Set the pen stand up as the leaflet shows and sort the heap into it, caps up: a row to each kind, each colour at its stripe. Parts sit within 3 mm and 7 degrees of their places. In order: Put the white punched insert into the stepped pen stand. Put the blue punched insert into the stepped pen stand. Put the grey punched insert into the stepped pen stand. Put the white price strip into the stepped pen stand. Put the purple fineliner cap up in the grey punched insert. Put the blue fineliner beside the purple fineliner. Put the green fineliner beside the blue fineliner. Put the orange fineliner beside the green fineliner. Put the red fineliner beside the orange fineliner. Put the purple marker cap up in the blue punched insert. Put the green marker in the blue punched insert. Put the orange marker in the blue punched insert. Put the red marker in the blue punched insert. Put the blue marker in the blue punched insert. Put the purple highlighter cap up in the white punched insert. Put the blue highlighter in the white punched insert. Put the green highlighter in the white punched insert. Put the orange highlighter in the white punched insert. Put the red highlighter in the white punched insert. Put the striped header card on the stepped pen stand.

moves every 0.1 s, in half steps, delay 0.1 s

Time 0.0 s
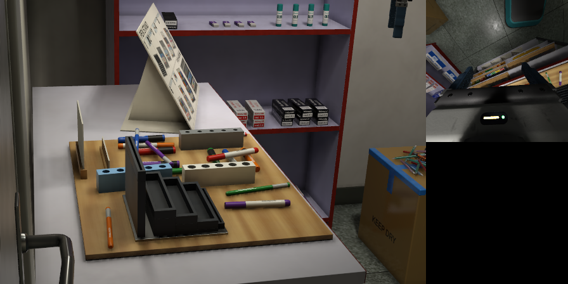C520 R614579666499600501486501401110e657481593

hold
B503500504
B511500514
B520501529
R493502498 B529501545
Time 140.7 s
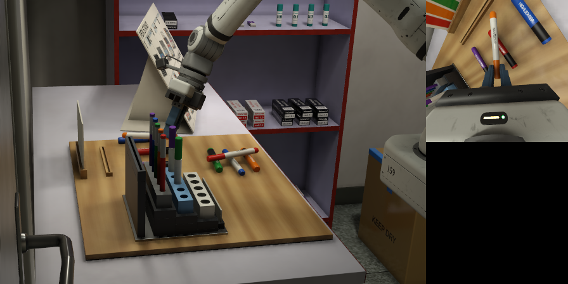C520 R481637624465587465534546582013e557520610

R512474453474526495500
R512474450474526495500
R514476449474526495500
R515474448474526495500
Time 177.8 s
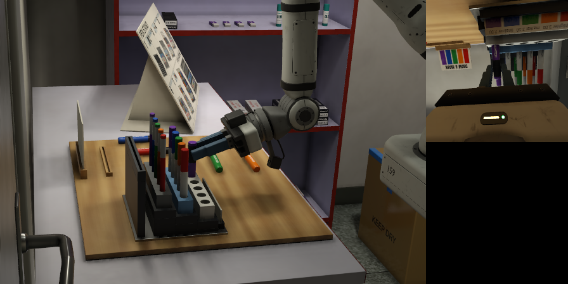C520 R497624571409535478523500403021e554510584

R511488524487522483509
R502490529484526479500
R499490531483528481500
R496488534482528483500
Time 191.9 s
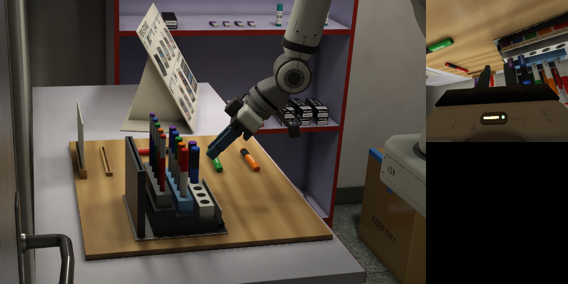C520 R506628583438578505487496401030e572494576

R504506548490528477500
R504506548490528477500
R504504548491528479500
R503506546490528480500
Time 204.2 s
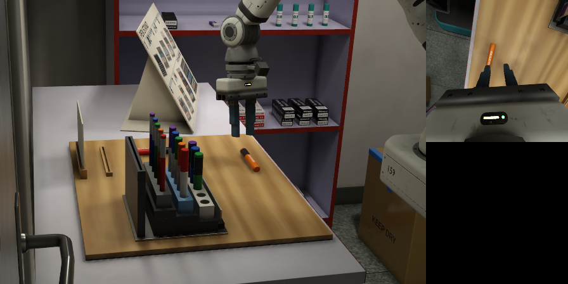C520 R524634624508597476414495450030e568507606

R507516532473522485500
R506516528473522485500
R507514522473520485500
R505514516473516488500
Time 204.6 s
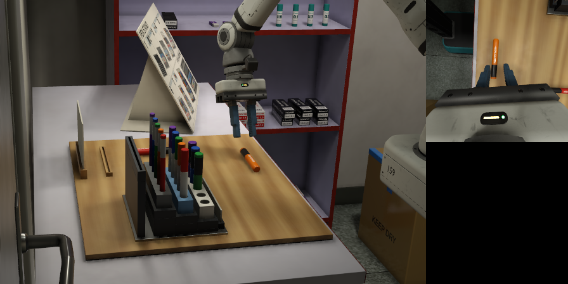C520 R526638630513588455406497466030e565518618

R501514512477514490500
R500514507481510492500
R502512503485506494500
R501508502
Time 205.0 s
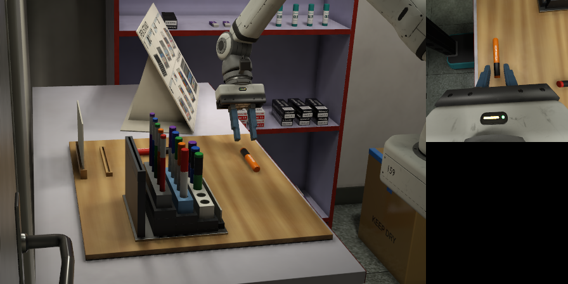C520 R526641632514579441403499475030e564526624

hold
hold
hold
R500518500
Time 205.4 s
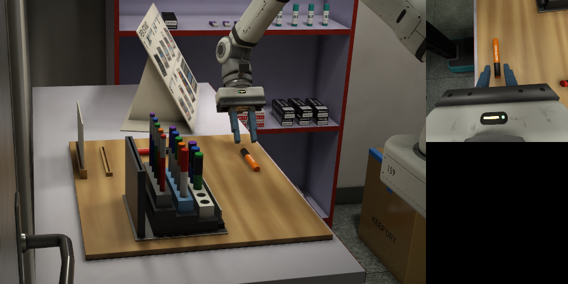C520 R527642633515577438403499476030e563528626

R500536500500502500500
R500538500
R500528500500500500471
R502516499
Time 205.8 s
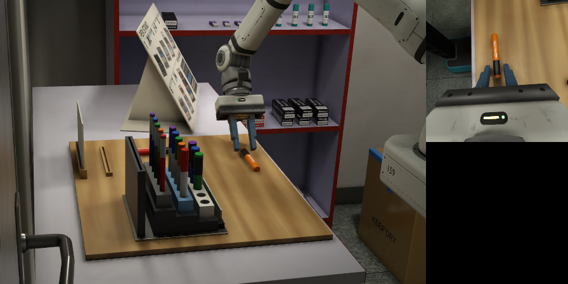C520 R527648633514577438403499477030e561533628

R500506500
hold
hold
hold
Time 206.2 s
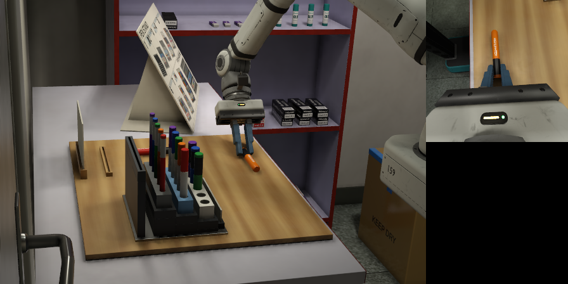C520 R527650633515577438403499476016e561533628

hold
R502484499505498504500
R502466496512494506500
R503458488522490509500
R504462479527484512500
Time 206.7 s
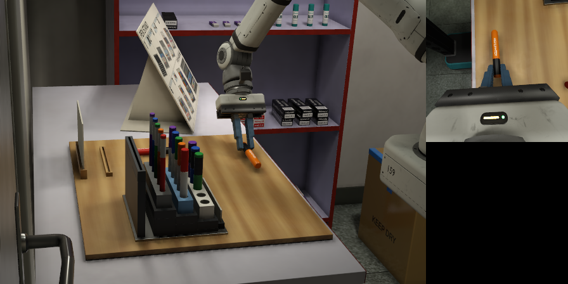C520 R527644631514583446404498472016e563524623

R505464471528482514500
R509466465527480512500
R508466461525478513500
R506468455524476514500
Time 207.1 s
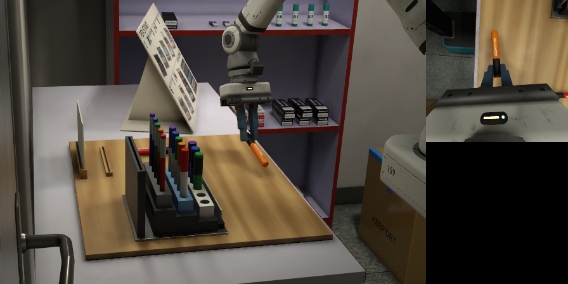C520 R528636624511594466410495457016e568509609

R506468452524476514500
R504468449521476514500
R502470448519474515500
R500472447518472517500
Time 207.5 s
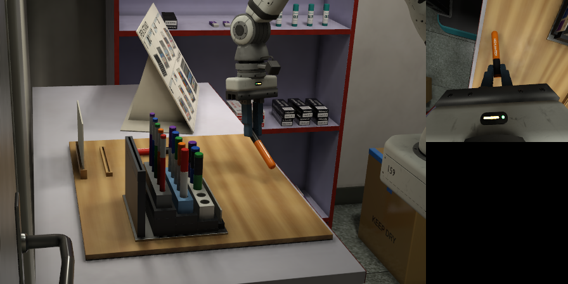C520 R529630613505599485420494440016e574497595

R497474447516472518500
R496474445516474518500
R493474445515474519500
R490476445515472519500
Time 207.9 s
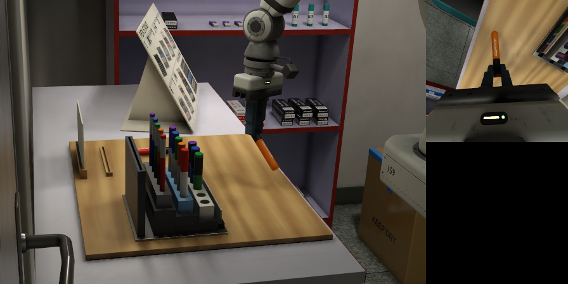C520 R528624601493600497435493424016e582490583

R487478447512472519500
R484478447510472520500
R483478445511472521500
R482478443511472521500
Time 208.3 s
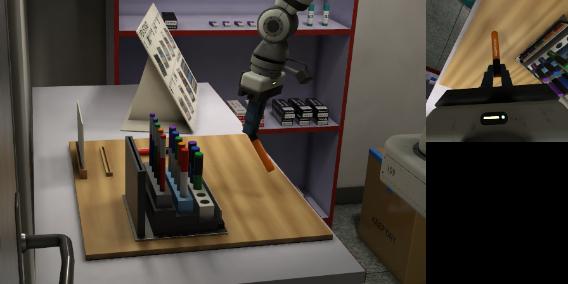C520 R525619589478597504454493411016e589486575

R477480444509472521500
R474482444507472522500
R472482444507472522500
R470480442507472522500
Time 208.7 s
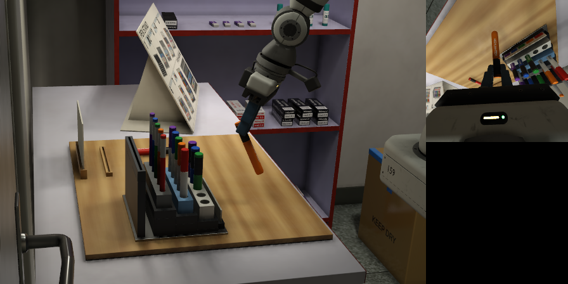C520 R519615577461592504475494403016e593484569

R468482442506474524500
R466484440505474526500
R465486438505472526500
R464488440502472526500
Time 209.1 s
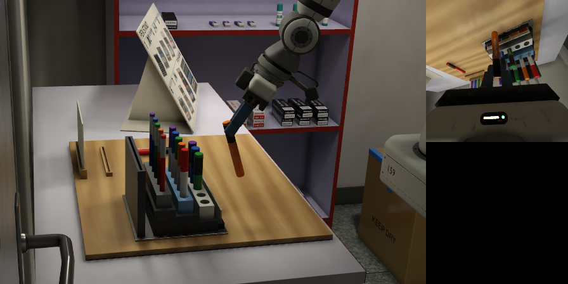C520 R512611564444583499496496400016e593484565

R463492443502474526500
R464494447501476527500
R469496456500478526500
R475500464499480521500
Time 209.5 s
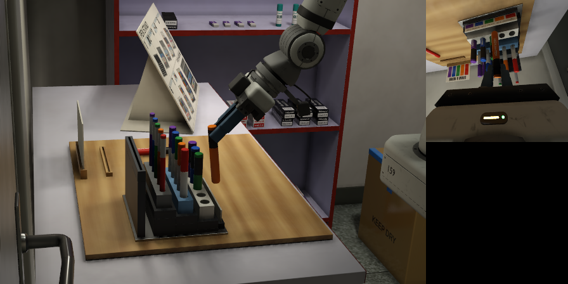C520 R504610553430571488515499401016e587486563

R480508475498484517500
R488512484498490514500
R495508494500494507500
hold
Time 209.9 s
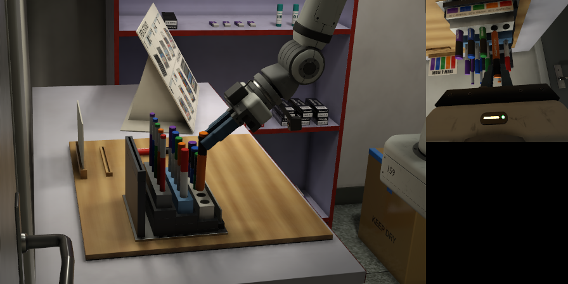C520 R501612549425564482524500403016e581489562

hold
R500500500
hold
R500502500500500497500
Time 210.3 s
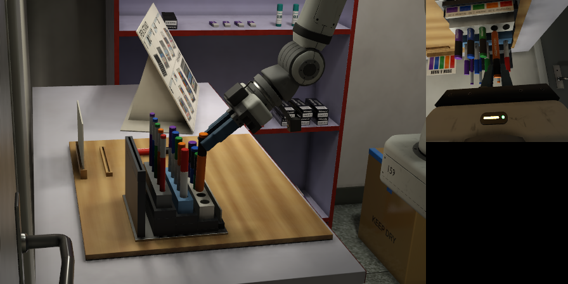C520 R501612549425564482524501403016e581489562

R501504502501500494500
R501506502501500494500
R500510500
R500516500
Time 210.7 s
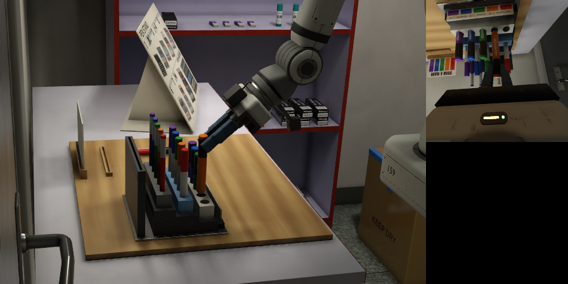C520 R501613549427566482524500403016e580489562

R500522500
R502534499
R502542499
R500540500
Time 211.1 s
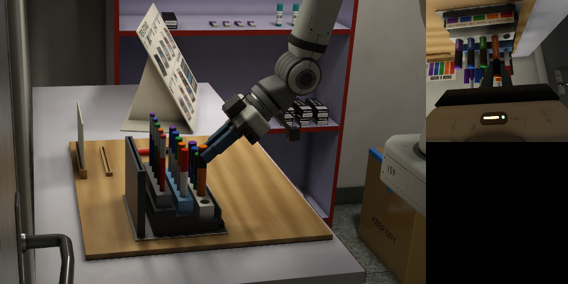C520 R501620549427566482524500403016e573493562

R501530502500500500510
R501516502500500500505
hold
hold
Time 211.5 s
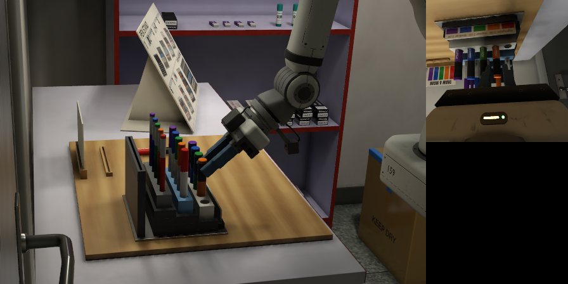C520 R501625549427566482524500403022e568496561

hold
hold
hold
hold
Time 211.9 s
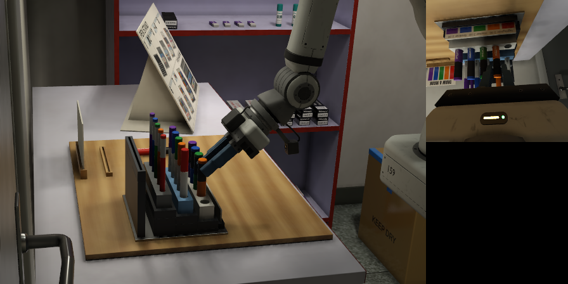C520 R501625549427566482524500403021e568496561

R512486503503498500500
R523472507507494502500
R523470513514486505500
R516480518519478505509
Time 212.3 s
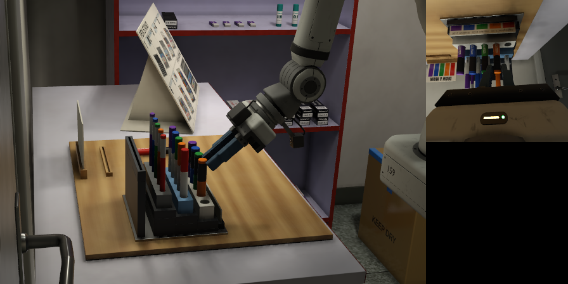C520 R505620550427566482530506405021e574492563

R507488519523474507500
R504490522526472508500
R503490523526474508500
R501492527525476506500
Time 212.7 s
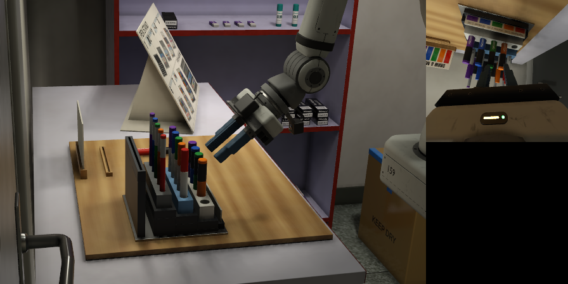C520 R506618555427566480547526415030e577491567

R499496531525476506500
R496498534526474508500
R492498536526476508500
R492500539526476508500
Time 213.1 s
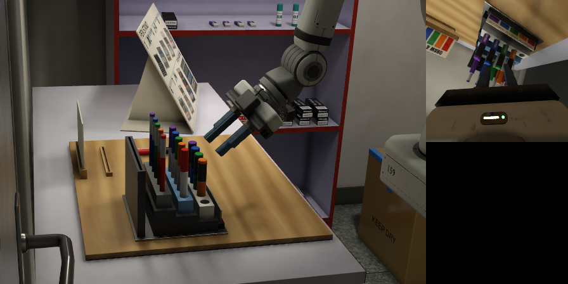C520 R505617562428566479559544432030e578490571

R490502543528476506500
R489502544528478506500
R487504545528478506500
R485506547528476506500
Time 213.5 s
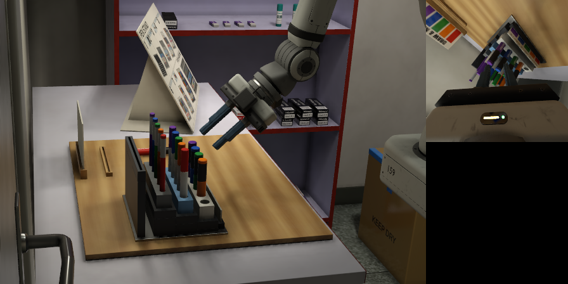C520 R503618572428567480567559455030e577491577

R484506548528476506500
R484506548528476506500
R484508548528478506500
R484510548528478506500
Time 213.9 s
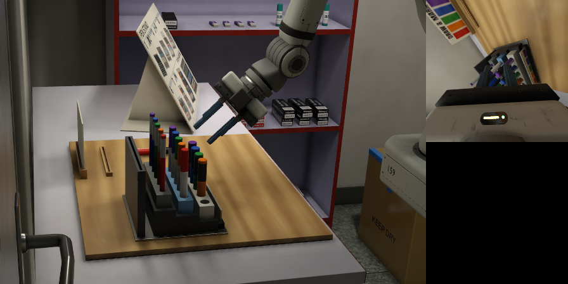C520 R499619583428567482570569481030e575494583

R484510548528476506500
R482510549526476505500
R482512549526476505500
R481512547528476506500
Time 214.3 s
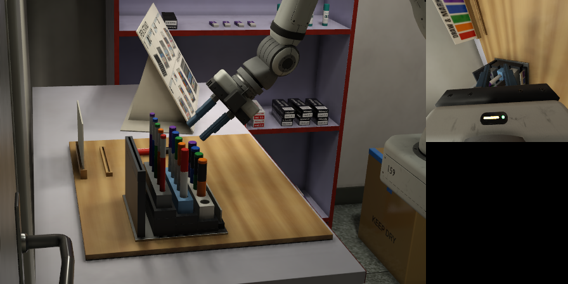C520 R496622593429568483568573509030e572497589

R483512546526476508500
R483512546525476506500
R481514545526476505500
R482514542526476505500
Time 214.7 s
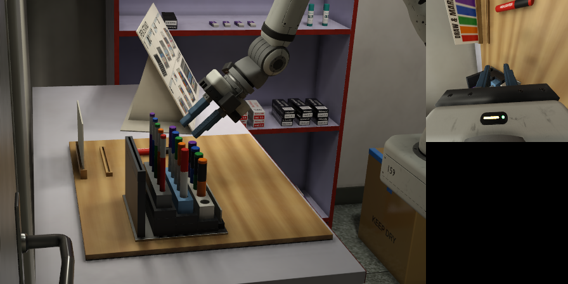C520 R492625603429569483560571536030e569501595

R483514541526476505500
R483512541526476505500
R483512541526474505500
R485514539526474505500
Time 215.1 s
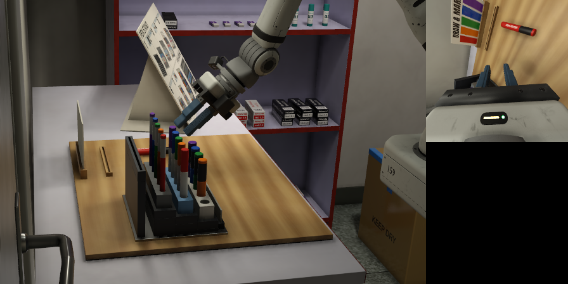C520 R488628612430569484549563560030e567505600

R485516537526476505500
R486514534525476503500
R486514531525474503500
R486514531525474503500
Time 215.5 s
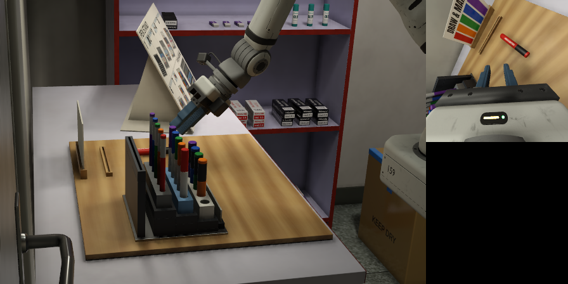C520 R485631620431571484533550580030e564509605

R488514530525474503500
R488512527525474503500
R491514525525474503500
R490514523525472503500
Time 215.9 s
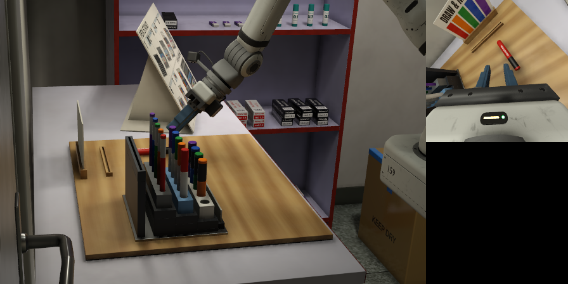C520 R482634626433572484515534593030e563513608

R490514520525472503500
R492512519522474503500
R495512516522472503500
R495514514522472503500
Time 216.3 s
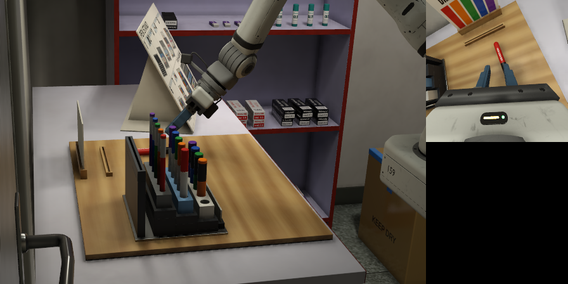C520 R480637630435574483493516598030e561517611

R496514511521474501500
R495512509518478501500
R498512507516482501500
R498512504510488500500
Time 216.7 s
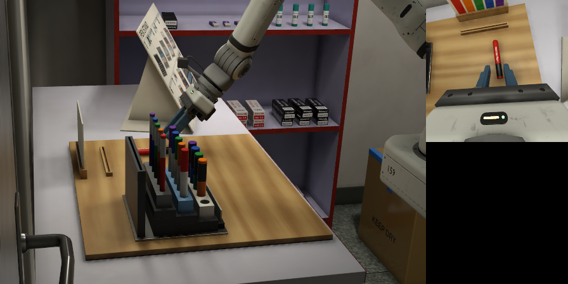C520 R480640632437576483476502597030e560519612

R500506500506494501500
hold
hold
hold
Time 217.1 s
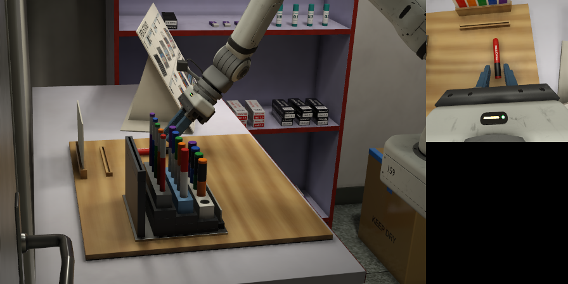C520 R480641632437576483473499596030e559520612

R500518500
R500536500
R500538500
R500528500500500500471
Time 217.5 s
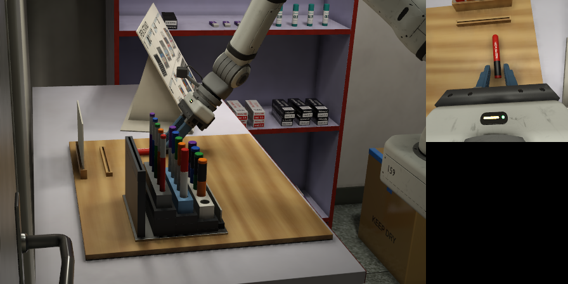C520 R479647632437576483474499596030e557524614

R500516500
hold
hold
R500500500500500500500
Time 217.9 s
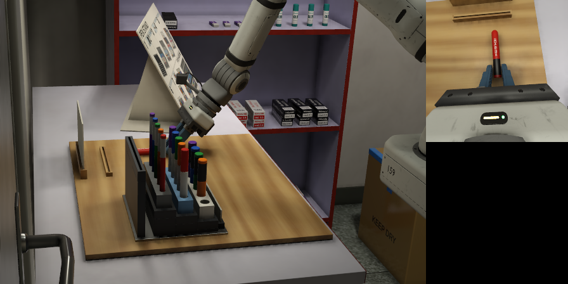C520 R479649632437576483474500596016e556525615

hold
hold
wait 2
R500478497496506501500
R501454492491512502500
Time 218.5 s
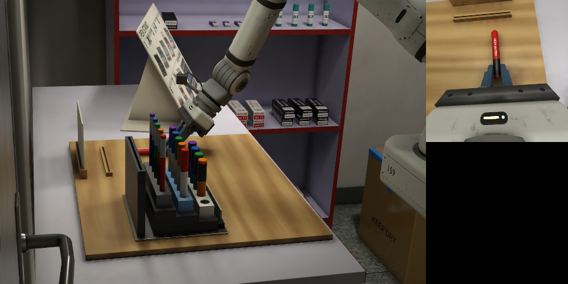C520 R479647632437576483475501597016e557524614

R503442480486520501500
R502446470480526500500
R504454466477528500500
R505458464474528500500
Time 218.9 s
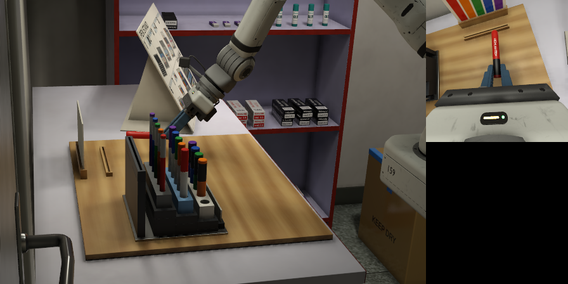C520 R480636627434573485493514599016e561515608

R505458464474528500500
R506458462474526500500
R507458460474526500500
R507456460474526500500
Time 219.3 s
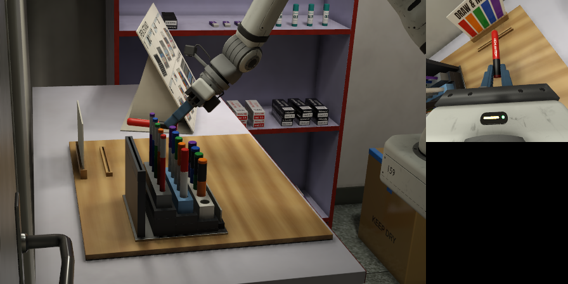C520 R481627618430570485513533593016e565507602

R508456458473526501500
R508456458473526501500
R508456458473526501500
R508456458473526501500
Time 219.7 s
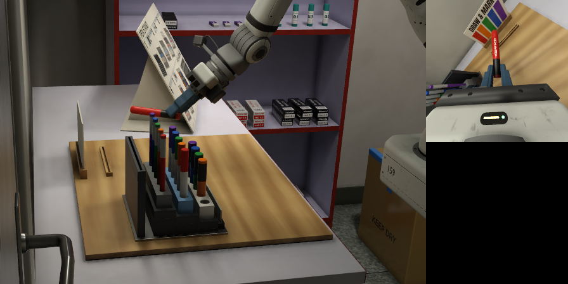C520 R483617609427567485531552580016e570500595

R509456460473526501500
R511456461473526501500
R512456460471524502500
R511454459471524502500
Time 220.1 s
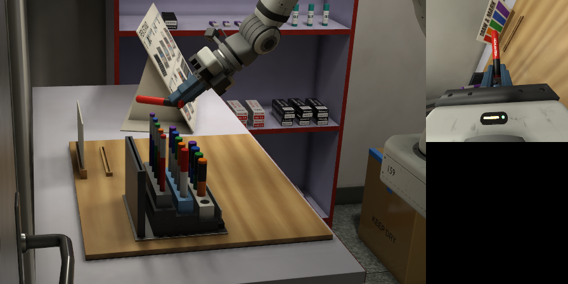C520 R485607600423563486544567560016e577493588

R509454460471524502500
R512456460472522504500
R512456460471522505500
R512456460470522503500
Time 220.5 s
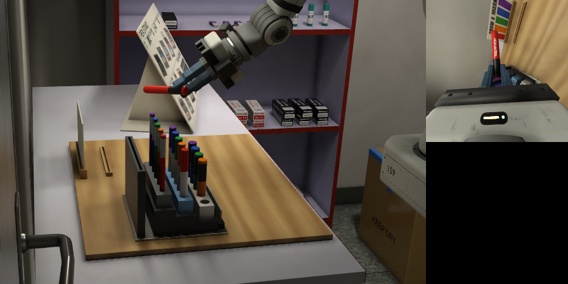C520 R488597591419558486551579535016e585488581

R514458459468520502500
R514460459470520503500
R512462460468520504500
R513464457467518503500
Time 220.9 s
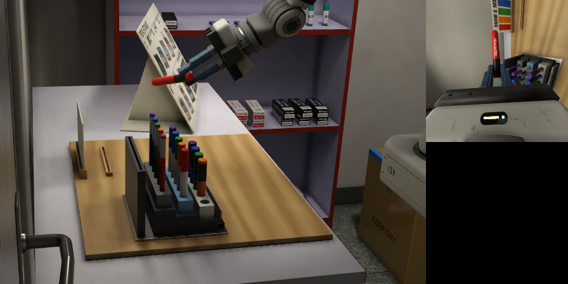C520 R491589582416552486552585507016e594484575

R514464456467518503500
R514466456467518503500
R514470456466516501500
R513474457467514500500
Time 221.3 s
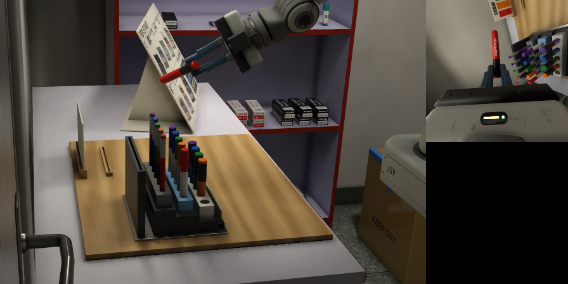C520 R494581572413547485549584478016e602481570

R513478457467514500500
R514480456466514498500
R513484457465514497500
R514490459465514497500
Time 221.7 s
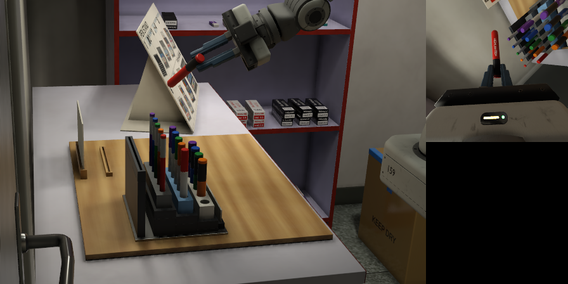C520 R497577563412544483546574451016e607480567

R512494460465514497500
R511498461465512494500
R509504463467512493500
R510508464467514493500
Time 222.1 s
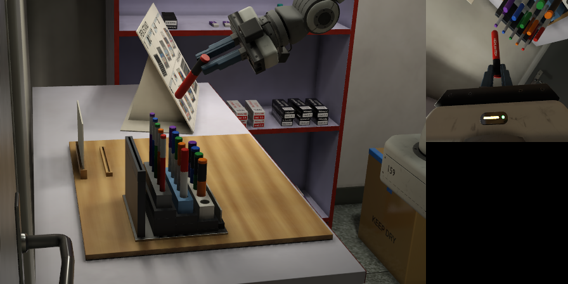C520 R499576555411542480543556429016e609479566

R510514467467514490500
R508518471467514487500
R508524474467514487500
R506530475469516486500
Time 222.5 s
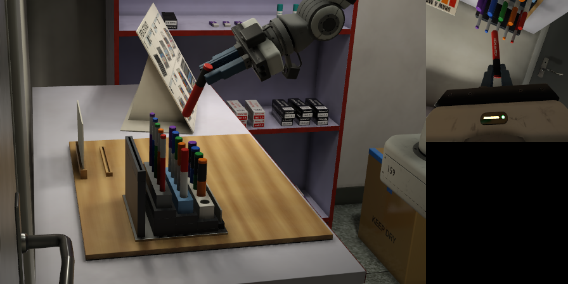C520 R501581548413544479537533413016e607480564

R506536478471516485500
R507542480472518484500
R507558482475518481500
R505576484479516479500
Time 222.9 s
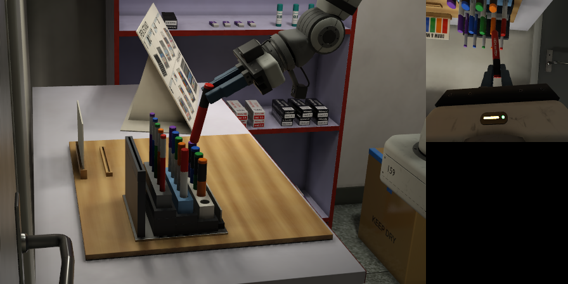C520 R502590543416551481528509404016e599482562

R503586488489510479500
R504586492497502480500
R505570496501500484500
R502550499501500489500
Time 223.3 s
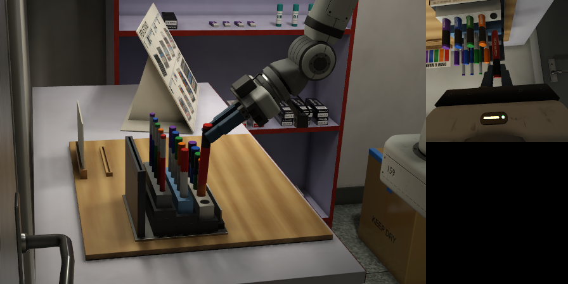C520 R503608541423561481524500403016e584487559

R500526500
hold
hold
hold
